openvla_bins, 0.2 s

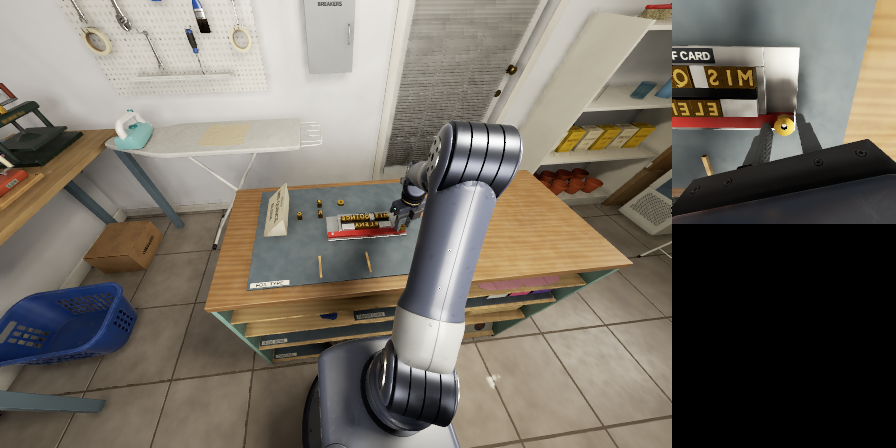R 240 5 808, 0 66 75, 92 -29 26, 35. Base. Head -6 49. Camera 655, 0 -66 -75

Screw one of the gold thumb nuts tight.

128 128 128 128 74 66 81 128 128 128 128 128
